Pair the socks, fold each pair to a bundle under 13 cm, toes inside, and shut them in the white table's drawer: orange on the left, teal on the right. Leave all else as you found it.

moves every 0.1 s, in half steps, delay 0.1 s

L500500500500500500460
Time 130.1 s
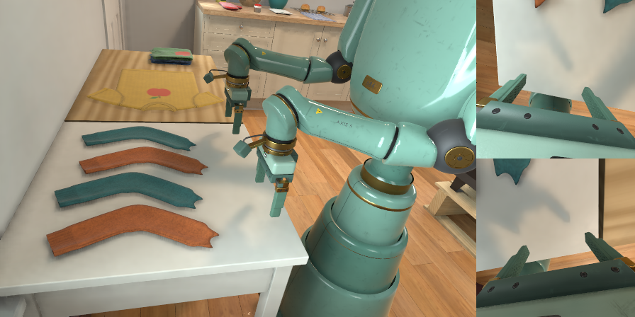C533 R507613475500600500477500597110e579557474 L530614388500600500478500597110e597555363

L482484484500500500460
L452460460500500500460
L434450445500496502460
L427454439499492506468
L426462436497490510500
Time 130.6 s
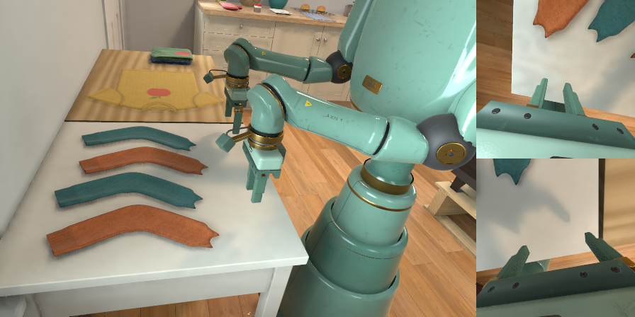C533 R507613475500600500477500597110e579557474 L519606379499600500475500597030e590553361

L426470432498486512500
L424474430498484512500
L423476428498482514500e454474458
L423478428498480516500
L423480428499482518500
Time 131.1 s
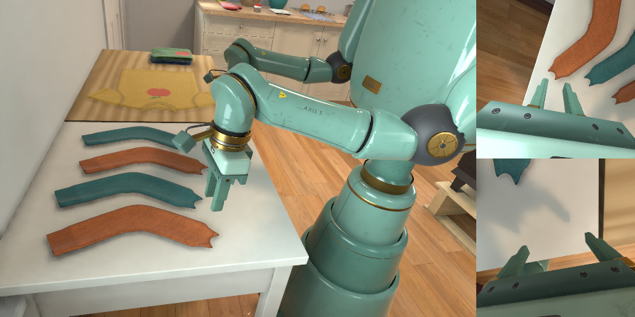C533 R507613475500600500477500597110e579557474 L497598360488599497462498592030e577547353

L444484445500486514500
L477492477
hold
L502500500
hold
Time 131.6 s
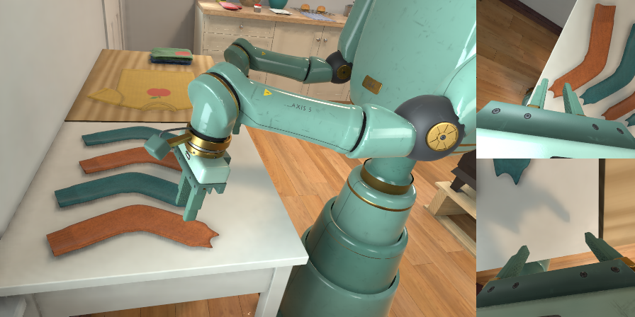C533 R507613475500600500477500597110e579557474 L488596351481598496455495589030e570542347

R498498500500498500500 L500500500
R492498501503492504500
R480500501507484507500
R466498501511472509500
R450496501518458514500
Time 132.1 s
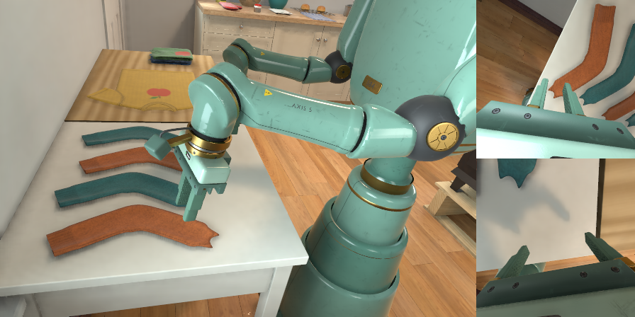C533 R504613475497600503468496595110e579557474 L488596351481598496455495589030e570542347

R436492501523446517500
R421486497529436520500
R408478491536428523500e467492495
R393468485544418524500e463490493
R381458474552408527500e457486496
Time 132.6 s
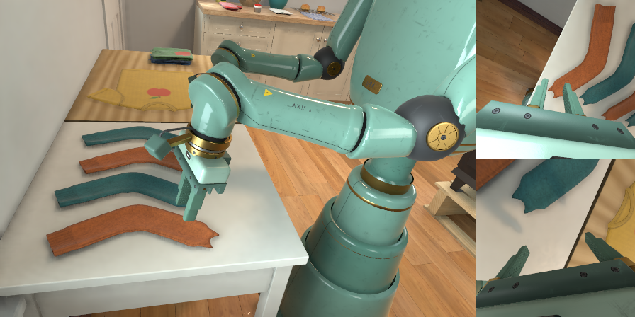C533 R483609474472594521425465556110e570555475 L488596351481598496455495589030e570542347

R374446463558402528500e455484498
R372434447567396529500e453482498
R373424431577392532500e452480501
R381416414588392534500e452478501
R395414399594392535500e450474501
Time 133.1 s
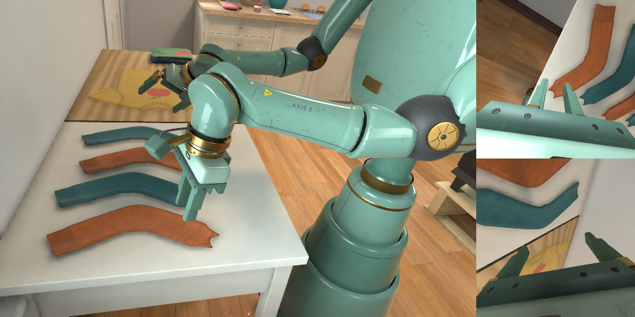C533 R448593460426564523436445446110e557550474 L488596351481598496455495589030e570542347

R412416387600394539500e450472503
R433424380607396542500e450470505
R455440377609398543500e452468507
R476456382610402547500e452464507
R494474396610406549500e454462506
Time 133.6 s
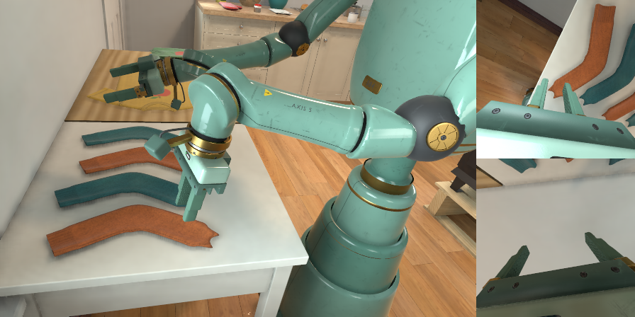C533 R428574428406527479528527408110e542542474 L488596351481598496455495589030e570542347

R510494414608408550500
R523512436602412548500
R531526461595416547500e463460509
R534536483589418544500e463458509
R531540508582424539500e467460507
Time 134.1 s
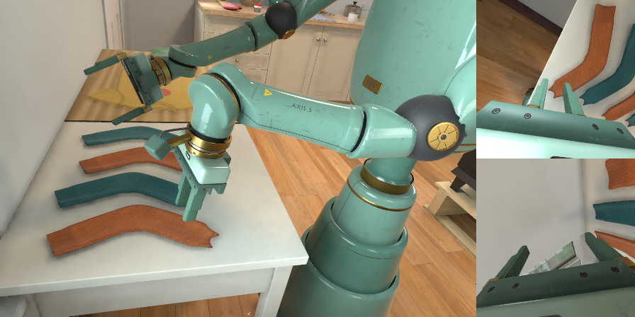C533 R432576411431532435536593509110e531532476 L488596351481598496455495589030e570542347

R532544528575430534500e473464506
R530538542567434529500e477466507
R527534551558440522500e478470505
R524528555549448517500e482474504
R520522554540456513500e484476502
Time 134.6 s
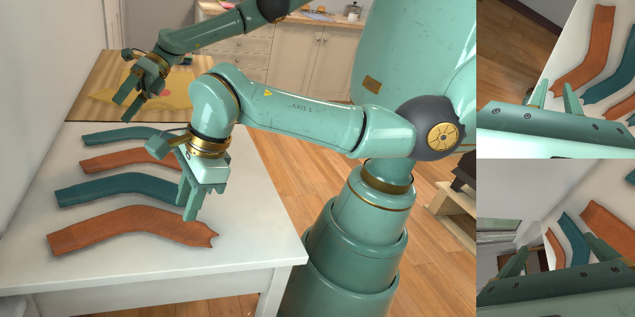C533 R440586420461561431484569570110e524523478 L488596351481598496455495589030e570542347

R515516546532466510500e488480500
R511510537523476507500e490486501
R507504523514484502500e494490499
R504502512506492501500e495496497
R503500504502498500500
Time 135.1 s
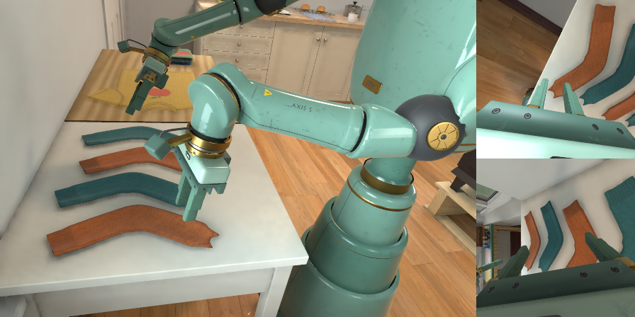C533 R443590430473574438460551577110e522518479 L488596351481598496455495589030e570542347

hold
hold
hold
hold
Re499504508
R500498500e499510520 Le500512500
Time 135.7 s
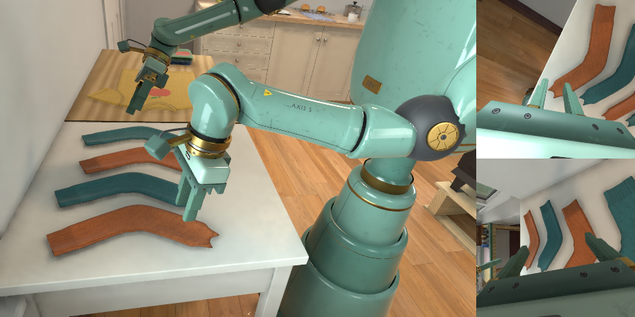C533 R443590430474574438460550577110e522518479 L488596351481598496455495589030e570542347

R500496500e498514529 L502496502e500518500
Re498516533 Le498522500
Re497516535 L500498500e496526503
Re495518537 Le497532505
Re495520535 Le495536505
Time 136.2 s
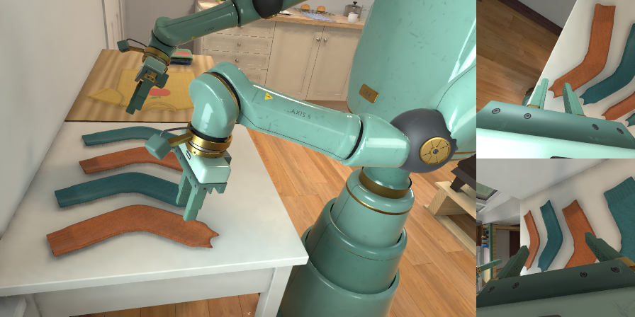C533 R443590430474574438460550577110e521522486 L488596351480598496455495589030e570547348

Re495520535 Le495538507
Re493520533 Le493540509
Re492522531 Le491540509
R502496500e492520529 Le489540512
Re492520527 Le488540514
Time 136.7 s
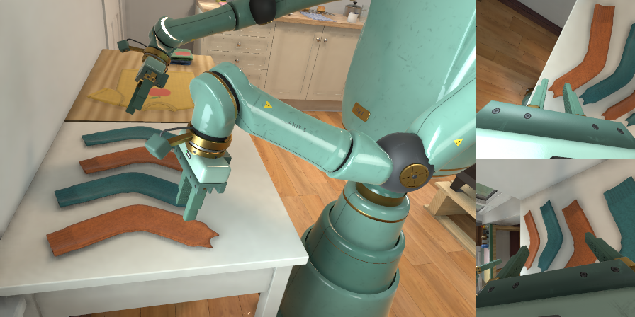C533 R443590430474574438461550577110e519527496 L488596351480598496455494589030e569558349

Re491520525 Le486540516
Re491522523 Le486540516
Re491522521 Le485538520
R500498498e493522519 Le483536523
Re493522519 Le481534525
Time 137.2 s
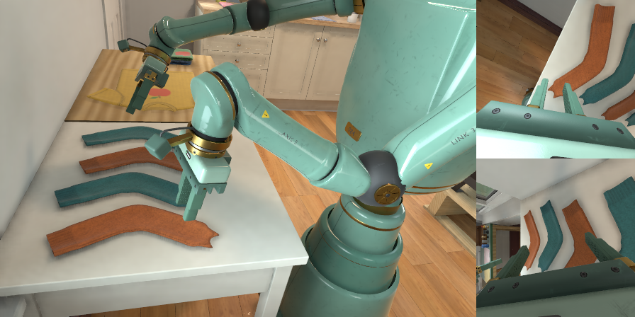C533 R443590430474574438461550577110e517533503 L488596351480598496455494589030e565569354

R502500500e492520517 Le482532527
R502500500e494518515 Le483526527
R502500500498498500500e495514511 L500500500498500500500e487520522
Re495512509 Le489516520
Re497510506 Le490512517
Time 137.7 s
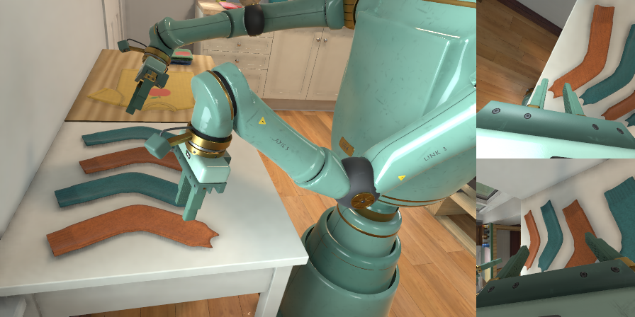C533 R443590431474574438460550577110e515538507 L488596351480598496455495589030e561577361

hold
Re498504500 Le497504505
R502500500
hold
hold
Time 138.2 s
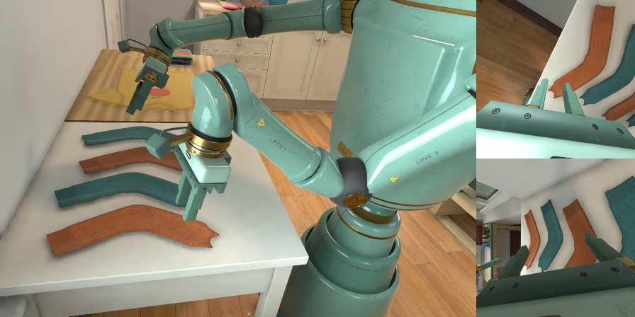C533 R443590430474574438460550576110e515540508 L488596351480598495455495589030e559579363

hold
hold
L498498502
L487488508501502504500
L472472518500506512500e487494478
L462462530498508516500e483490462
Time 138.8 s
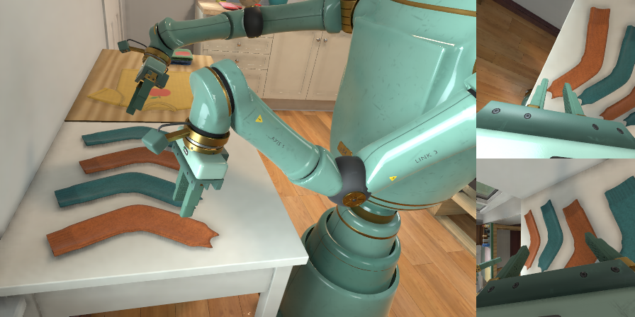C533 R443590430474574438460551576110e515540508 L485594353478597496456494590030e559579363

L453454541499512518500e477482453
L453452551501514520500e472474443
L457460554500514518500e471468433
L467474553500514512500e471460425
L480492543501514506500e475454421
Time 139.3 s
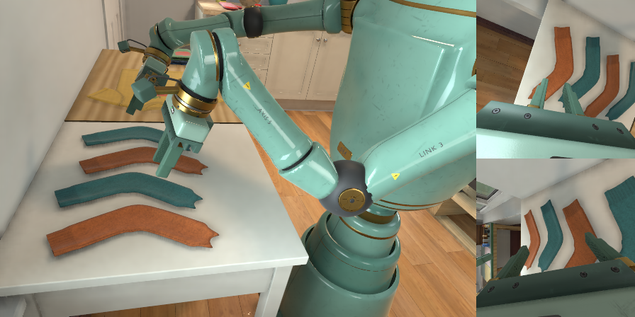C533 R443590430474574438460551576110e515540508 L473583365462592497468489594030e552573350

L492512527502510500500e481450420
L503528508503502494500e487446419
L512542484503494490500e491444420
L517550463502488486500e497446424
L521550449504484485500e503448431
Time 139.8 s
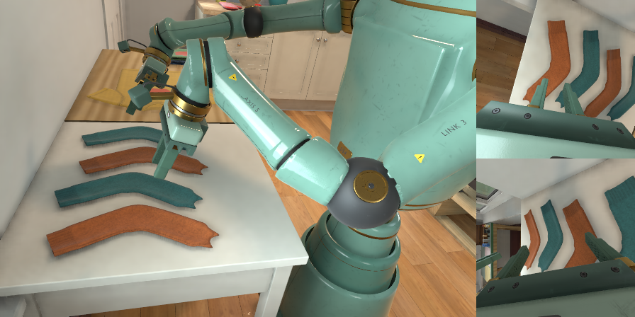C533 R443590430474574438460551576110e515540508 L473589368466594498469491595030e547559329

L522544442504482485500e508452440
L522538440504480487500e509458450
L519530449503482490500e509468462
L513520462501486492500e507478475
L507510479501492496500e504488487
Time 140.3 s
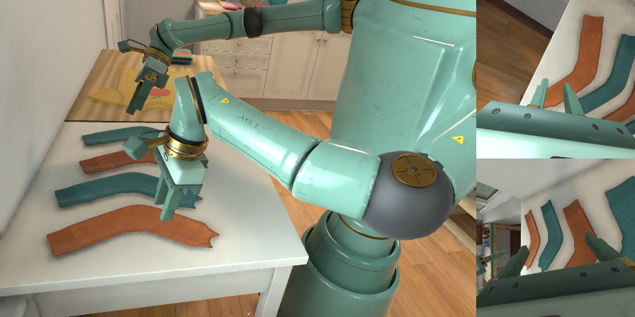C533 R443590430474574438460551576110e515540508 L478600353477597495453493588030e548547314

L505502491
hold
hold
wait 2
L500498500
R500496500e498502502 L500496500e496502499
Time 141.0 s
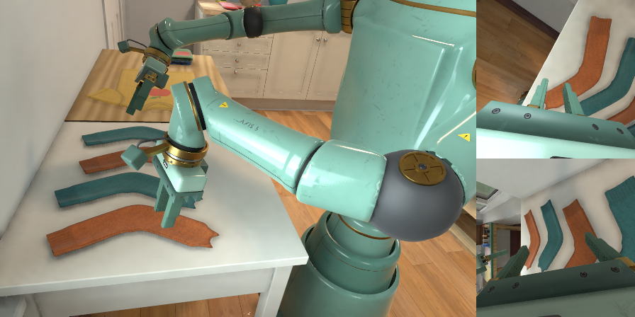C533 R443590430474574438460551576110e515540508 L478601352478598495451493587030e549545312

Re497506505 Le495506495
Re497510506 Le495510493
Re495510509 Le493510493
R502496500e495512509 Le493512491
Re495516509 Le491514491
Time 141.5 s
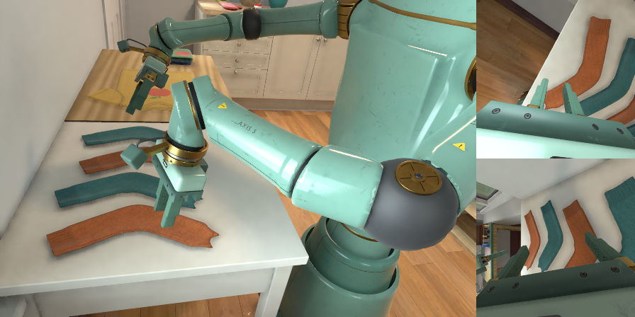C533 R443590430474574438460550576110e514542510 L478601352478598495451493587030e548547311

Re493516509 Le490516489
Re491518511 L502498500e488518489
Re491520511 Le486518488
Re491522511 Le486518488
R502496500e491524509 Le486518488
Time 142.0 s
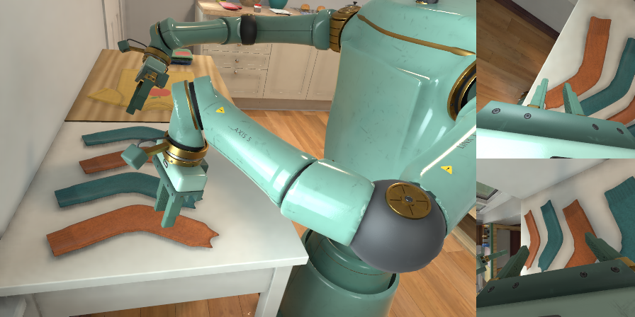C533 R443590430474574438460550577110e512547513 L478601352478598495451493587030e545552308

Re491524509 Le484516490
Re491524509 Le484516490
Re489524508 Le484516490
Re489524508 Le484516490
Re489524508 L502498500e484516490
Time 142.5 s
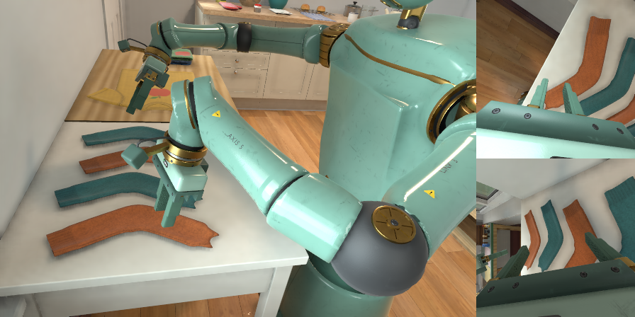C533 R443589431474574438460550577110e510553515 L478601352478597495451493587030e541557304

Re489524506 Le484514490
R502500500e489524506 Le484514490
Re489526506 Le483514492
Re488526504 Le483514492
Re488524504 L500500500e485512492
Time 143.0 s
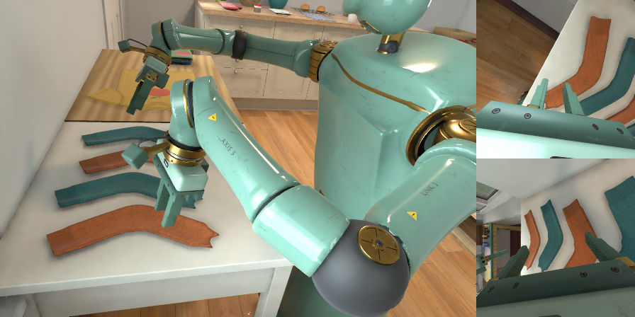C533 R443590430474574438460550577110e507560517 L478600352478597495451493587030e537561301

Re488524504 Le485512492
R502500498e488524502 L502500500e485512492
Re490520501 Le487510494
R502500500e492516501 L500500500e492506497
Re494512501 Le494504499
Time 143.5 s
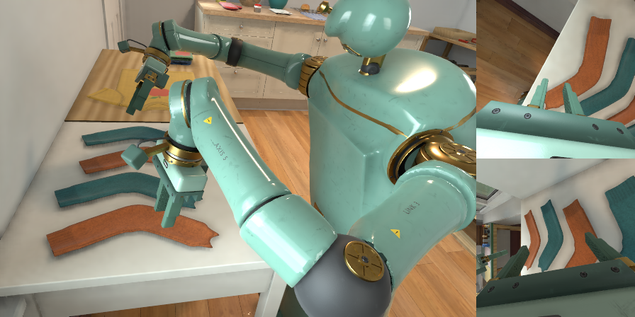C533 R443590430474574438460550577110e503566518 L478601352478598495451493587030e533564299

L502502502
R500502500e496506501 Le496504499
hold
hold
hold
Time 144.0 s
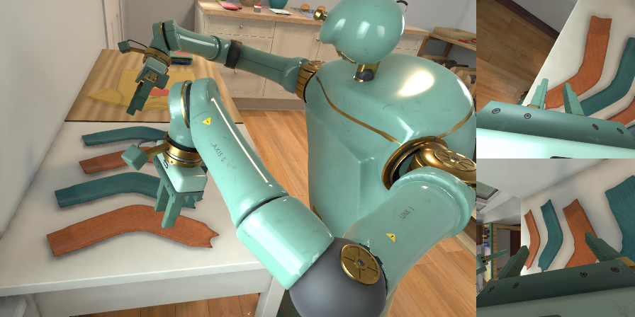C533 R443590430474574438460550577110e502569518 L478601352478598495451493587030e532565299

L502500500
hold
hold
B502497500
B505490500
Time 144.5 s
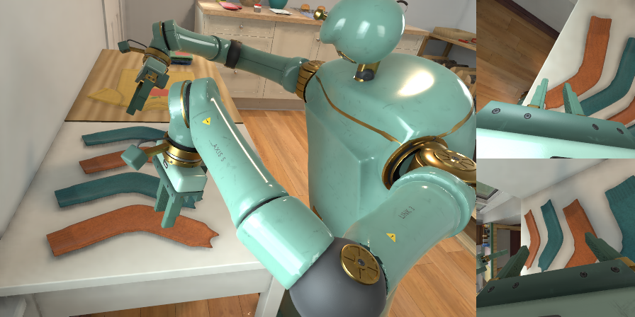C533 R443590430474574438460550577110e502568518 L478601352478598495451493587030e532565299

B508481499
B512474499
B514470499
B515468498
B515468499
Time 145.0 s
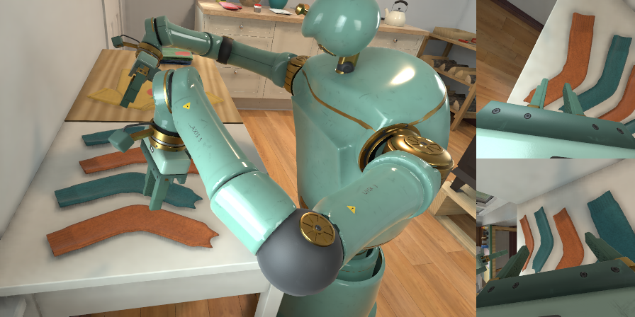C533 R435590442474574438460550577110e495568528 L469601363478598495451493587030e524565308

B514470499
B512474499
B509481499
B506489499
hold
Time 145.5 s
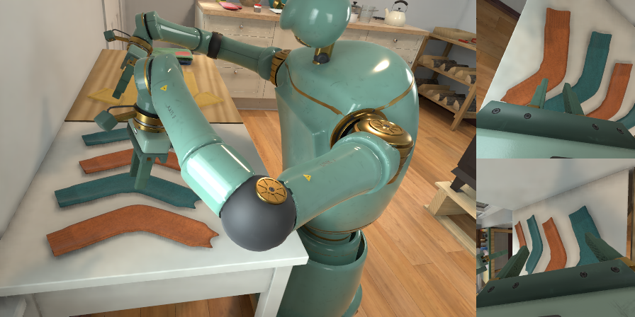C533 R425590455474574438460551577110e486568541 L460601376479598495451494587030e514565322

hold
hold
hold
hold
hold
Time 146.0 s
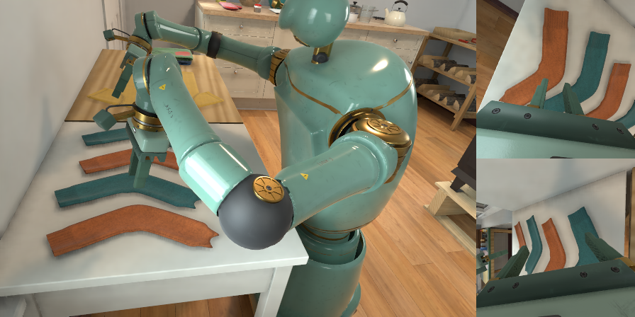C533 R425590455473574438461550577110e485568542 L459601376478598495452493587030e513565323

E501499
E516487
E542467
E568447
E578439
E565449
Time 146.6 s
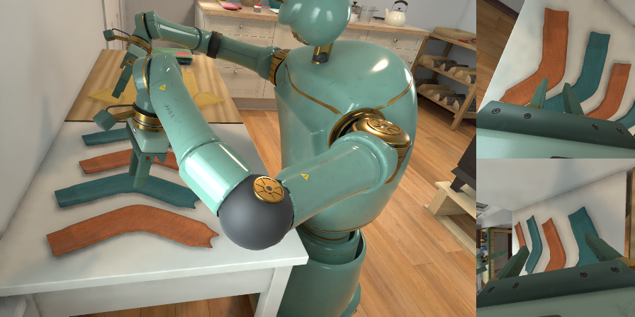C533 R425590455473574438460550577110e485568542 L459601376478598495452493587030e513565323

hold
hold
hold
hold
hold
hold
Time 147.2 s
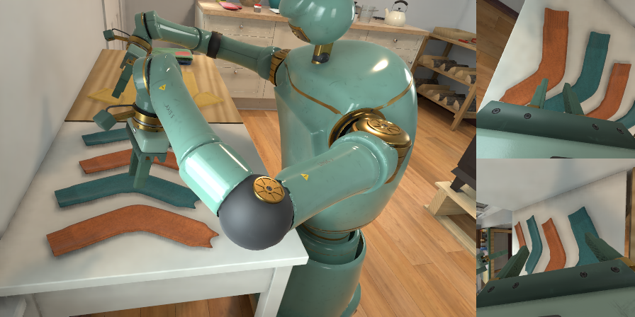C533 R425590455473574438460550577110e485568542 L459601376478598495452493587030e513565322

hold
R540508505506506491460 L470504505500498500500
R580518508514514483460 L438508512498496500500
R593524505517516479460 L428510520498496498500
R593524497517516477460 L428510527498496500500
R591524488519518478500 L432510536498494500500
